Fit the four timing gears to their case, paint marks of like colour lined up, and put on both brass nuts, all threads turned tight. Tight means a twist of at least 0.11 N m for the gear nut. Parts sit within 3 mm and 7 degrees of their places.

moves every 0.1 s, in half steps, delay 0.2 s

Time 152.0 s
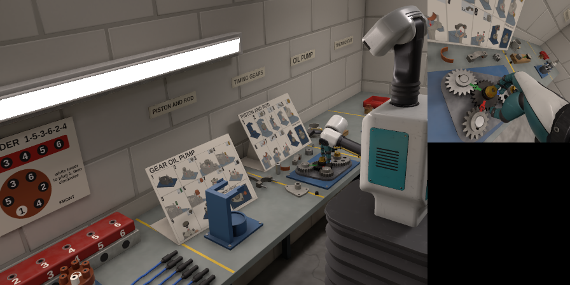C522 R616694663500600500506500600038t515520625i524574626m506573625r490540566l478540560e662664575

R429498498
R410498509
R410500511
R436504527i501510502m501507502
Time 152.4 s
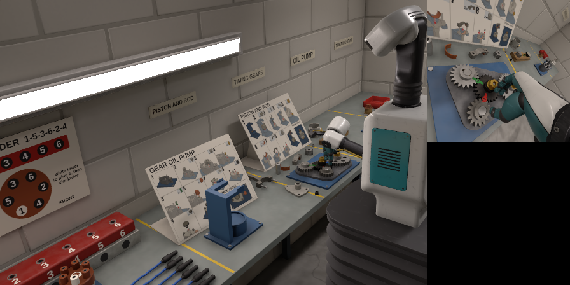C522 R608694660500600500507500600033t515520625i522565624m506572625r490540566l478540560e649668573

R481506538i500502500m501508502
R535500524m500502500
R572496498
R588494485i500499500m500499500
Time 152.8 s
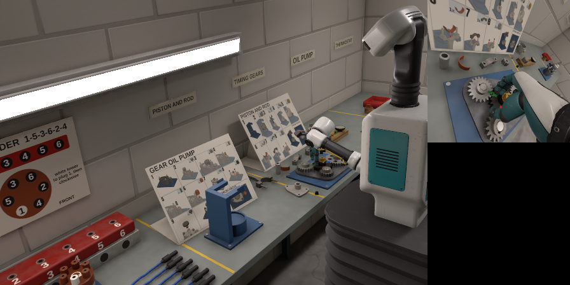C522 R598695666501600500507500600038t515520625i524574626m506574626r490540566l478540560e642667576

R586494484m499494499
R555496469
R513496460
R464498475
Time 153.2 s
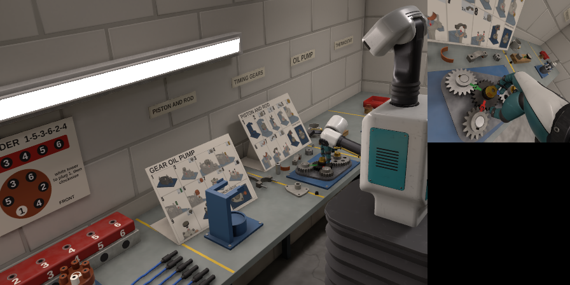C522 R615695664501600500506500600038t515520625i524574626m506573625r490540566l478540560e662664575

R428498499
R410498509
R408500510i502508501
R436504527i502510502m501506502
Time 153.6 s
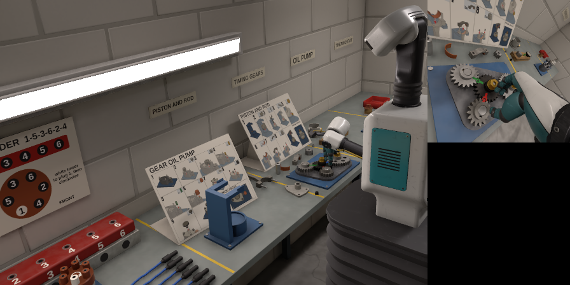C522 R608694660500600500507500600033t515520625i522564624m506572625r490540566l478540560e649668573

R481506538i500502500m501508502
R535498524m500502500
R572496498
R589494486m500499500
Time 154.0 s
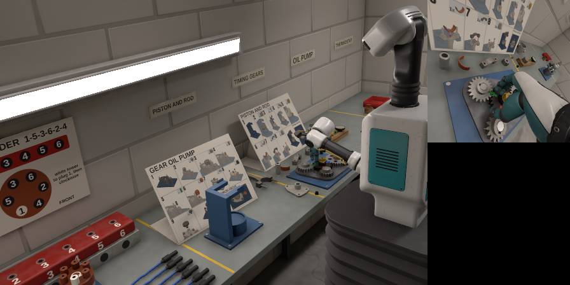C522 R598695666501600500507500600038t515520625i524574626m506574625r490540566l478540560e641667576

R586496484m499494499
R556496471i499494500
R513496460i499495500
R464498475i500499500
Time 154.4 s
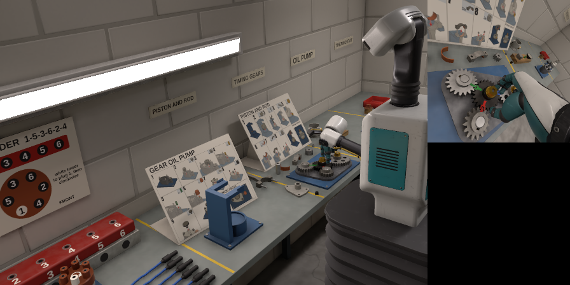C522 R615695664501600500506500600039t515520625i524575625m506573625r490540566l478540560e662664575

R429498498
R410498509
R407500512i502507501
R437504525i502509502m501506503
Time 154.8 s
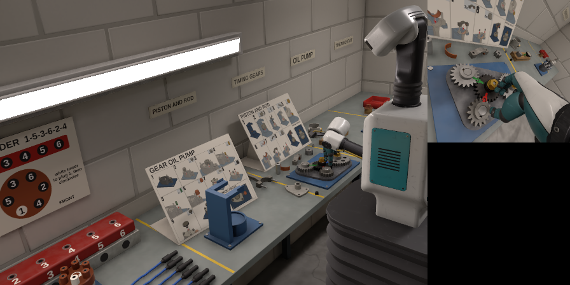C522 R608694660501600500507500600033t515520625i522564624m506572625r490540566l478540560e649669573

R481506538i501502500m501508503
R535498524m501502500
R572496501i500499500
R588494485
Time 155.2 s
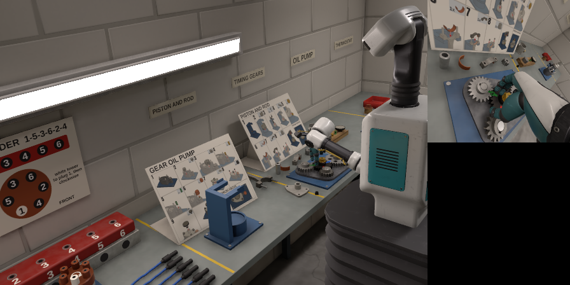C522 R598695666501600500507500600038t515520625i524574625m506574626r490540566l478540560e641667576

R584496482m499494499
R555496469i498494499
R513496460i498495499
R464498475i499499500
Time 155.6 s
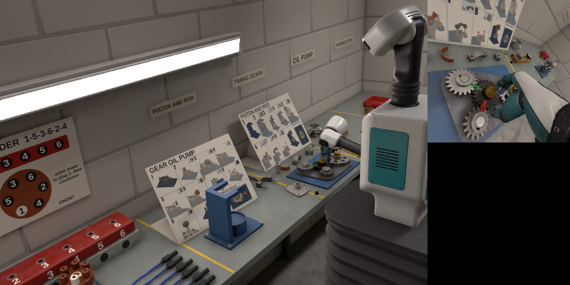C522 R615695664501600500506500600038t515520625i524575626m507573625r490540566l478540560e662664575

R429498498m500501500
R410498509
R407500512i502508501
R436504527i502509501
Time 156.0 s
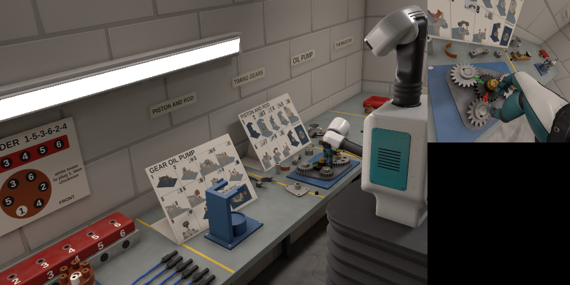C522 R608695660501600500507500600033t515520625i521564624m506572625r490540566l478540560e649669573

R481506538i501502500m501507503
R535498524m500502501
R572496498i500499500m499500500
R589494486
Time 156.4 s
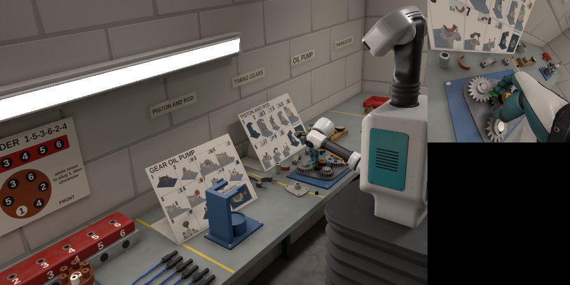C522 R598696666501600500507500600038t515520625i524574625m507574626r490540566l478540560e641667576

R586496484m499494498
R556496471m500496499
R514496459i499496500m500499500
R464498475
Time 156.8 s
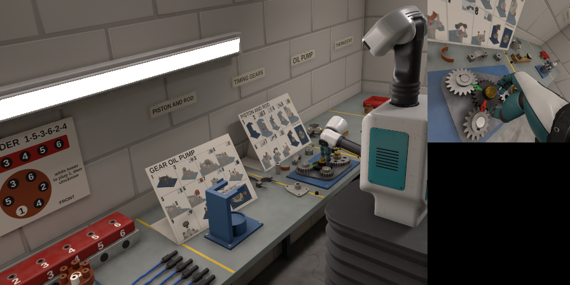C522 R616695663500600500506500600038t515520625i524574625m506573625r490540566l478540560e662664575

R429498498
R410498509
R406500511i502507501
R436504527i503510502m501505502
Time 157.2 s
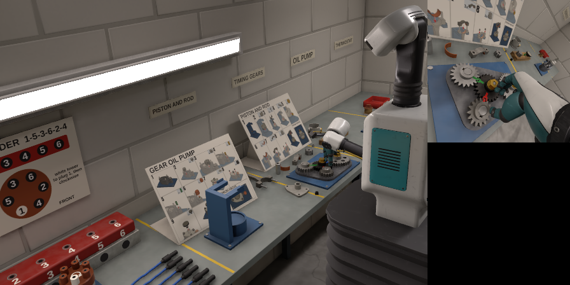C522 R608695660501600500507500600032t515520625i521563624m506572625r490540566l478540560e649669573

R479506541i501503500m502508503
R536500544m501502501
R567496533i499499500
R556494514m500499499
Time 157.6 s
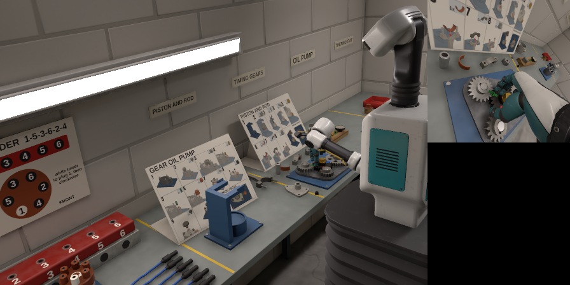C522 R598696666501600500507500600038t515520625i524574626m507574626r490540566l478540560e641667577

Ri500499500
hold
hold
hold
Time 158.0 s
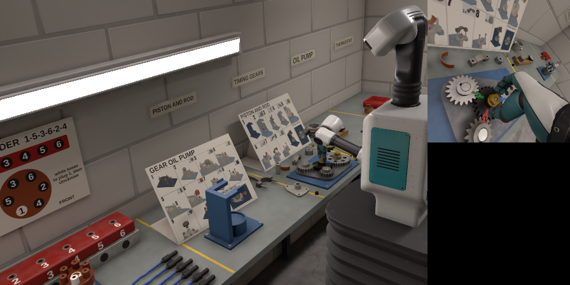C522 R607696670500600500506500600037t515520625i524573626m507573625r490540566l478540560e648665578

hold
hold
hold
R499496497500462500500
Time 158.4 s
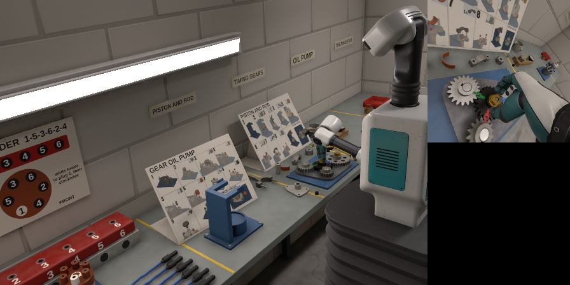C522 R607696670500600500506500600037t515520625i524573626m507573625r490540566l478540560e648665578

R499496497500424500500
R501496498500404500500
R501496498502410501500t500506500i500494500m500495500
R499494497501442503500
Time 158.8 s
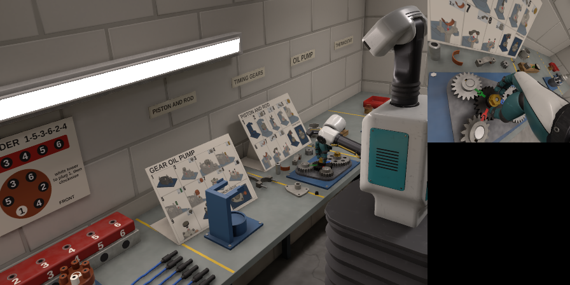C522 R607696670501600500474500596037t515520625i524573626m507573625r490540566l478540560e659661581

R498494496501476503500t500506500i500494500m500495500
Rt500505500i500494500m500495500
Rt500505500i500494500m500495500
R501496498500500500500t500505500i500494500m500495500
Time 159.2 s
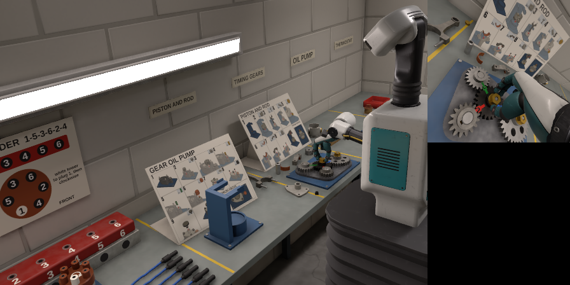C522 R607696670500600500442500582025t515527625i524566626m507567625r490540566l478540560e665657583

R501498498t500501499i500498499m499500500
Rt501511497i499493498m499496498r500500499l501500499
Rt502522493i498488496m499491496r500500497l501500497
Rt503529489i497484495m500487495
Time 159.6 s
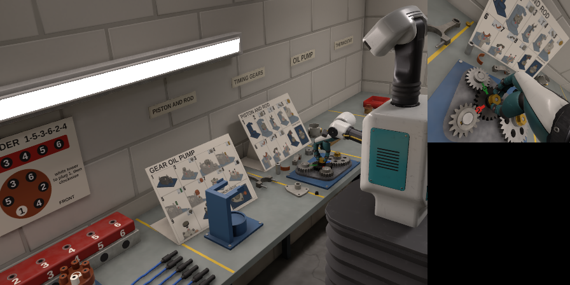C522 R607696670500600500442500582020t515529624i525563626m506564625r490540566l478540559e665657583

Ri497484494r500500497l501500497
Rt503528489i497483494r500500497
Rt502525491i497485495m499490496l500500498
Rt502521493i497487496m499491497r500500497l500500498
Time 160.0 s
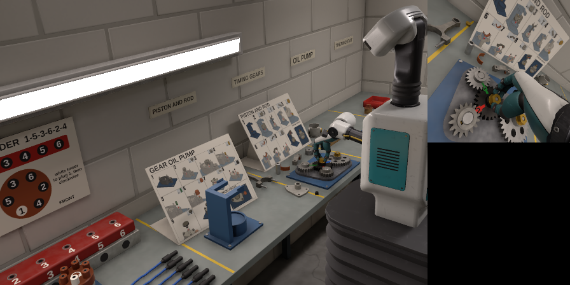C522 R607696670500600500442500582017t515530624i525563626m506563625r490540562l479540556e665657583

Rt502524491i496486495m500490496l500500498
Rr500501497l500501498
Rt501521493i497487496m500492497r500501497l500501498
Rt501520494l500501498
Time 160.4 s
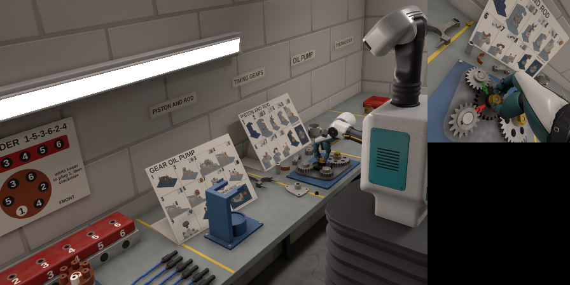C522 R607696670500600500442500582017t515530624i524563626m506562625r490540558l478540553e665657583

R499498497t501523492i498486495m500491496r500501498
Rt501521493m500492497l500501499
Rt501520493i498487496r500502499
Rt501523492i497486495m500491496
Rt502526491i497485495m500490496
R498498499498512499500t502528489i497483494m499488495
R499498497498536499500
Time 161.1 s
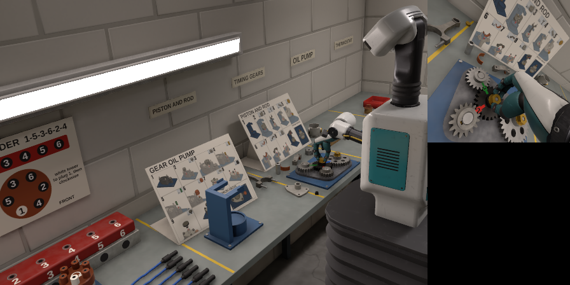C522 R607696670500600500442500582017t515530624i524563626m506562625r490543556l478542551e665657583

R499498497500554500500
R498498499501560498500m500490495
R500498500501562498500
R500498500501562498500t507527490
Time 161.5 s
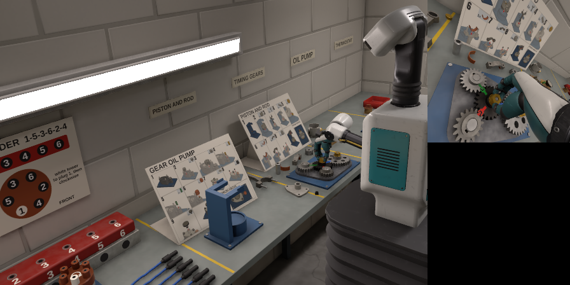C522 R607696669500600500471500596014t511531624i525562626m505561624r490543556l478542551e658662580

R500496500500562500500
R500496500500562500500t512527490
R501496498501562498500
R501496498501562498500
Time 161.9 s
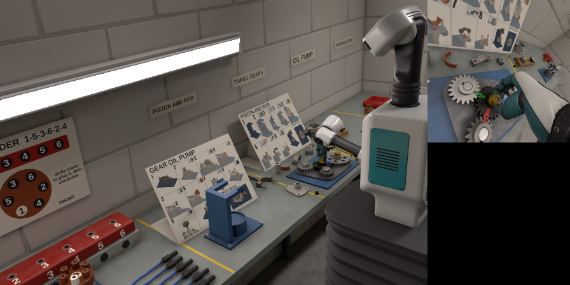C522 R607696670500600500520500598013t507532623i525560625m506560624r490543556l478542551e646666578

R501496498499548497500t515527490
R501496498498526499500t516527489i496485494
R501496498500508500500t510514496i498493497m500495498
Rt501500500i500501500m500499500
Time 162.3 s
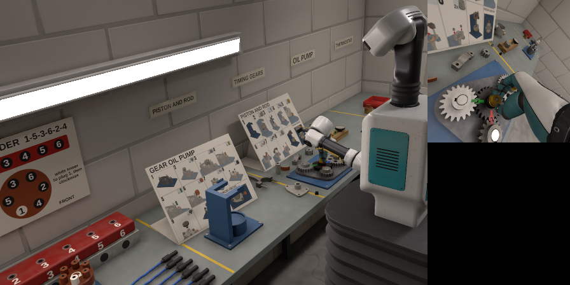C522 R607696670500600499545500589012t505533623i525559625m506561624r490543556l478542551e635665579

Rt501498500i500503500m500502500
Rt502496500i500504500m500504500
Rt504490500i500511500m500511500r500499502l500499501
Rt508488501i500513500m500509501r500497503l500500503
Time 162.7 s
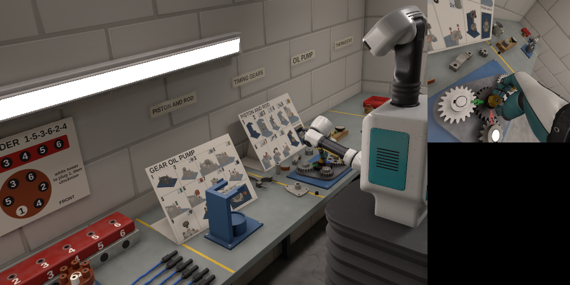C522 R607696670500600500545500589018t505529623i525563625m506563624r490543556l478542551e635665579

Rt508491501i499508500m500506501r500498506l500499503
Rt505498501m500502501r500499504l501498506
Ri499499500r500500503
Rt501502500r500500502l500500503
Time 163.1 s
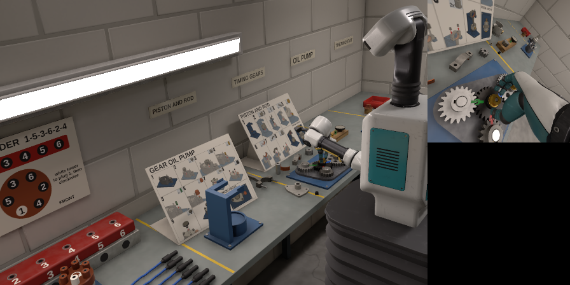C522 R607696670500600500546500589039t514518624i525574625m506572625r490540561l478540555e635665579

Rr500500502l500500502
Rr500500502
Rr500500502
R499496497500484500500m501501500r500500502
R499496497500454500500
R501496498500430500500
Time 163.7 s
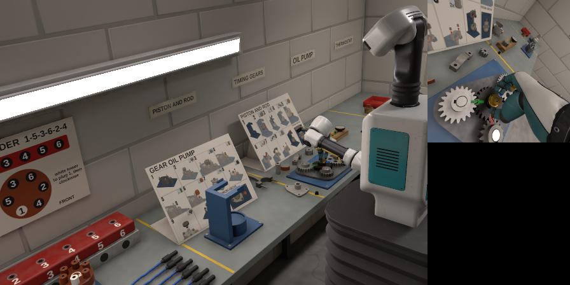C522 R607696670500600500545500589037t515520624i524573625m506572625r490540565l478539559e636665579

R502496497500422500500
R499496497502422501500
R498496496502420501500
R498494496502438501500t500504500i500495500m500495500
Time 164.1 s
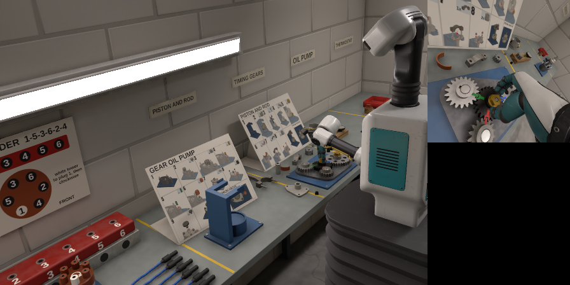C522 R607696670501600500499500600038t515520624i524573625m507573625r490540566l478539559e652664579

R499494497500468500500
Rt500504500i500495500m500494500
Rt500503500i500495500m500494500
Rt500503500i500495500m500494500
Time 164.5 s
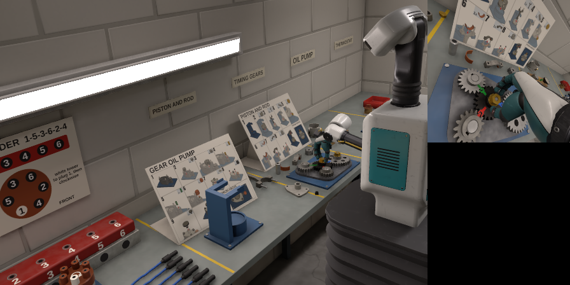C522 R607696670501600500465500594030t515524624i524569625m507569626r490540566l478539559e659661580

Rt500503500i500495500m500494500
Rt500504500i500495500m500499499
Rt500504500i499500500
Rt500504499i499497499m499495498
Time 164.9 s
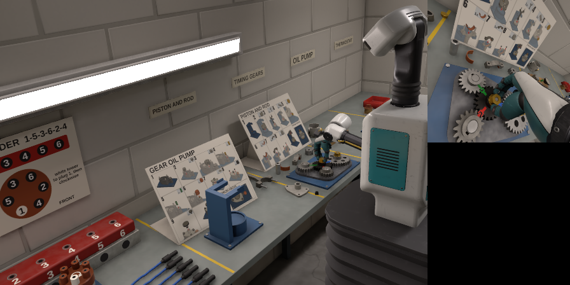C522 R607696670501600500465500594022t515527624i524564626m507563626r490540566l478539559e659661581

Rt501514496i498492497m499490497r500501498l501500498
Rt502524492i498486496m499485495r500500497
Rt503526491i498485495m499485494l501500497
Rt503526490i498485495m499485494r500500497
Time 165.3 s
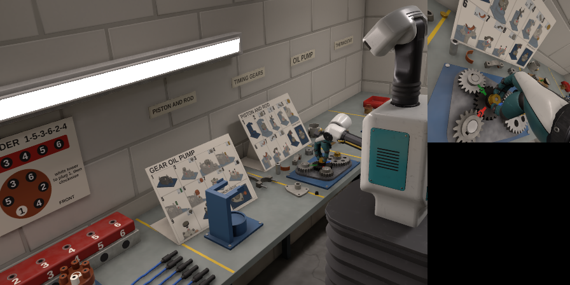C522 R607696670501600500465500594018t515529624i524563625m506562625r490541564l479539558e659661581

Rr500500497l500500498
Rt502526490m500489495l500500498
Ri497484494r500500497l500500498
hold
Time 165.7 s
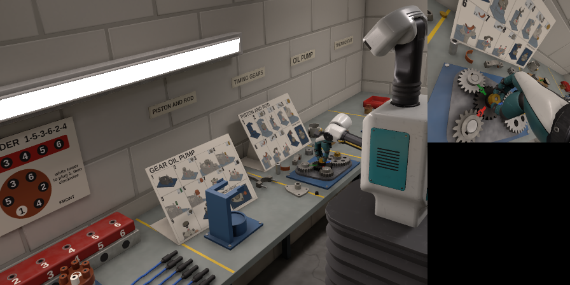C522 R607696670501600500465500594015t516530624i524563626m505558625r491540560l479539554e659661580

R497496498500512500500t501526490r499501497l500501498
R497498498500534500500
R498498499500550500500
R498496499500558500500r500501499l500501498
R499496497500560500500
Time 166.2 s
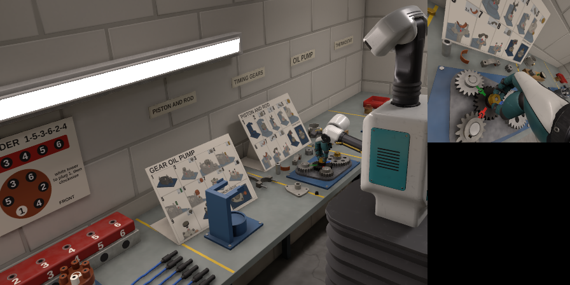C522 R607696670500600500484500599015t512530624i524562625m505559625r490541557l478541552e654664579

R501496498500560500500
R501496498500560500500t509525491r500501499
R501496498500560500500
R499496497501548498500t513525491r500501499
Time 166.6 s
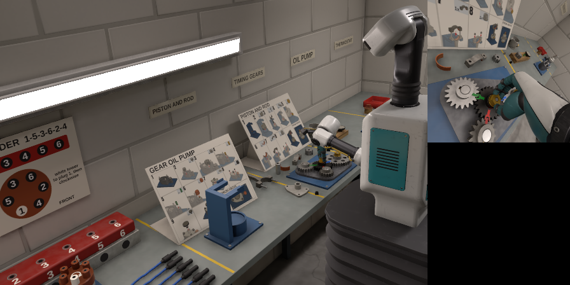C522 R607696670500600500525500597013t507531623i524560625m505559625r490542556l478541551e642666578

R501496496499526497500
R501496496t509513497i498494498m500494498
Rt501500500i500501500m500499500
Rt501497500i500503500m500502500
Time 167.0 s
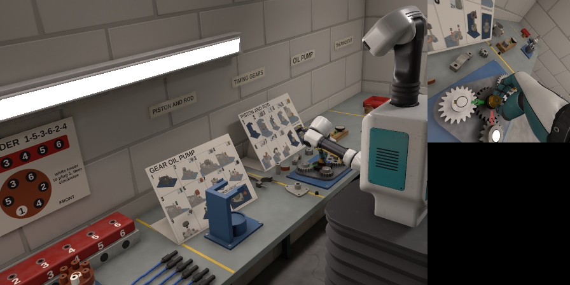C522 R607696670501600500545500589012t504532622i524559624m506560625r490543556l478541551e635665579

Rt502496500i500504500m500504500
Rt504490501i500510500m500511500r500499502l500499501
Rt508489501i500512500m500513500r500497503l500499503
Rt507494501i499509500m500508500r500498506l501498506
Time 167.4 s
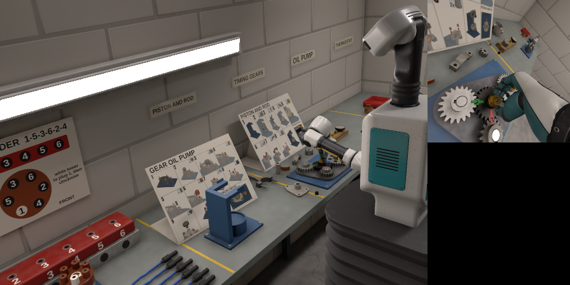C522 R607696670501600500546500589029t507524623i524568625m506568625r490542557l478541551e635665579

Rt506498501i499503501r500499504l500500504
Rt503501501l500500502
Rr500500502l500500502
Ri500499500m501500500
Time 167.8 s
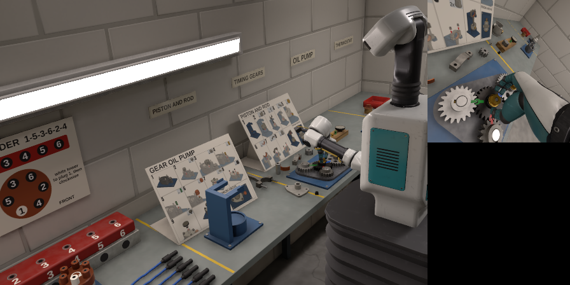C522 R607696670501600500546500589038t514520624i524574626m506573625r490540562l478540556e635665579

Rt501500500r500500502
Rr500500502l500500502
R499482494503500502500r500500502
R496458492507500504500r500500502l501500501
R489432480520502509500l501500501
R475414462540502515500
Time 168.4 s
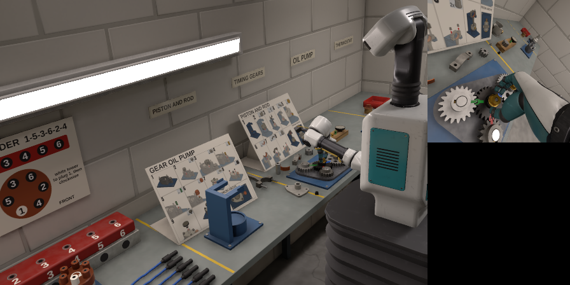C522 R607694669500600501546499589038t515520624i524573626m507573625r490540565l478540559e636665579

R464410446555502523500
R460412441560502526500
R460414441563502528500
R460416441563502528500
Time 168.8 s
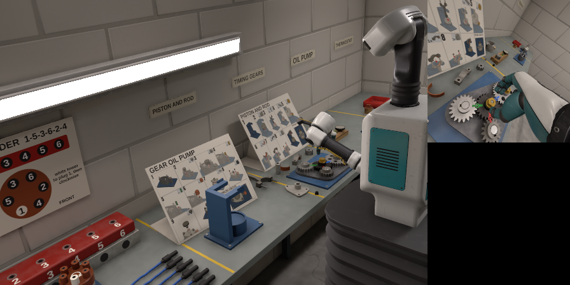C522 R601677663488595530548479585038t515520624i524573626m507573625r490540566l479539560e640672568

R462424445560500526500
R465436455550500522500
R474454468536500515500
R487476484519500508500
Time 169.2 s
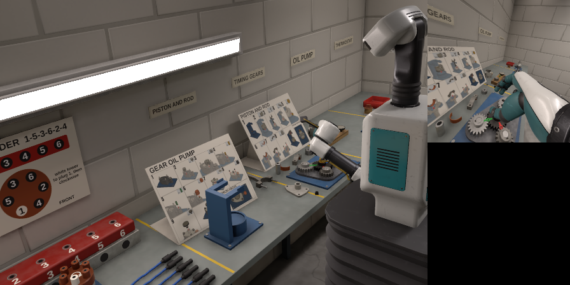C522 R593660653474570566555455570038t515520624i524573626m507573625r490540566l479539560e638678551

hold
hold
R498498499
hold
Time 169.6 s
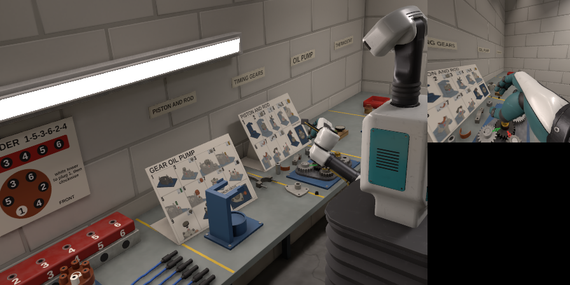C522 R591656651470561574558450564038t515520624i524573626m507573625r490540566l479539560e637679548

hold
R497496498
hold
hold
hold
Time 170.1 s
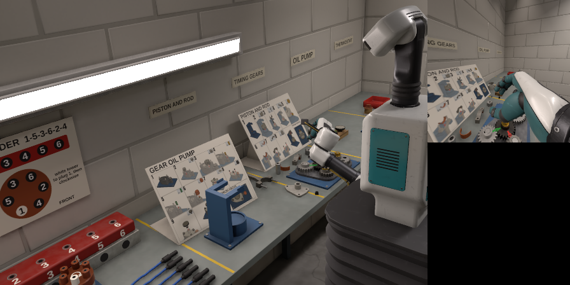C522 R590656651470561574558450564038t515520624i524573626m507573625r490540566l479539560e637679548

hold
hold
hold
hold
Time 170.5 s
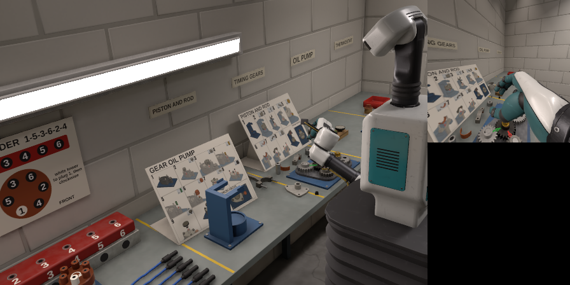C522 R590656651470561574558450565038t515520624i524573626m507573625r490540566l479539560e637679548

hold
hold
hold
hold
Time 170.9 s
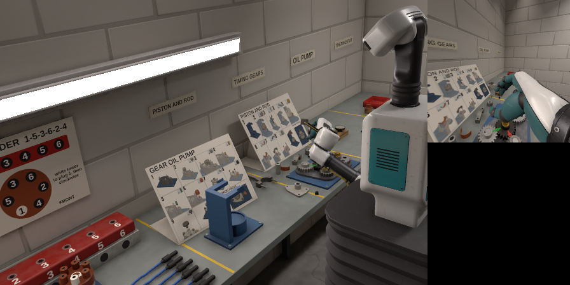C522 R590656651470561574558450565038t515520624i524573626m507573625r490540566l479539560e637679548

done
